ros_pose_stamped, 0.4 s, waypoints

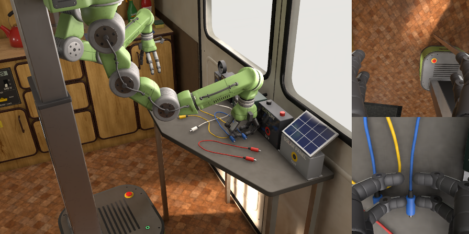R 513 -321 1, -2 14 -99, 99 -14 -4, 9, tips 19 -15 129, 18 11 129, -18 13 129, -18 -13 129. L 415 345 74, 0 0 -100, 0 -100 0, 126, tips 18 74 147, 18 -74 147, -18 -74 147, -18 74 147. Base. Camera -199 -1297 802, 35 78 -51, 90 -44 -6
right_pose: {position: {x: 0.5126, y: -0.3208, z: 0.0005}, orientation: {x: -0.754, y: -0.653, z: -0.041, w: 0.059}}
right_gripper: {position: 0.0094}
right_thumb: {thumb_x: 0.0188, thumb_y: -0.0149, thumb_z: 0.1295}
right_index: {index_x: 0.0184, index_y: 0.0106, index_z: 0.1286}
right_middle: {middle_x: -0.0184, middle_y: 0.0131, middle_z: 0.1288}
right_ring: {ring_x: -0.0184, ring_y: -0.0130, ring_z: 0.1288}
left_pose: {position: {x: 0.4149, y: 0.3453, z: 0.0739}, orientation: {x: -1.000, y: 0.000, z: 0.001, w: 0.000}}
left_gripper: {position: 0.1261}
left_thumb: {thumb_x: 0.0184, thumb_y: 0.0740, thumb_z: 0.1466}
left_index: {index_x: 0.0184, index_y: -0.0741, index_z: 0.1465}
left_middle: {middle_x: -0.0184, middle_y: -0.0741, middle_z: 0.1465}
left_ring: {ring_x: -0.0184, ring_y: 0.0741, ring_z: 0.1465}
base: {forward: 0.0000, left: 0.0000, turn_left: 0.000}

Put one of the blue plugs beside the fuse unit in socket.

right_pose: {position: {x: 0.5127, y: -0.3202, z: 0.0013}, orientation: {x: -0.754, y: -0.653, z: -0.041, w: 0.060}}
right_gripper: {position: 0.0000}
right_thumb: {thumb_x: 0.0188, thumb_y: -0.0042, thumb_z: 0.1228}
right_index: {index_x: 0.0184, index_y: -0.0035, index_z: 0.1192}
right_middle: {middle_x: -0.0184, middle_y: -0.0047, middle_z: 0.1175}
right_ring: {ring_x: -0.0184, ring_y: 0.0046, ring_z: 0.1174}
left_pose: {position: {x: 0.4152, y: 0.3451, z: 0.0738}, orientation: {x: -1.000, y: 0.000, z: 0.001, w: 0.000}}
base: {forward: 0.0001, left: 0.0000, turn_left: 0.000}
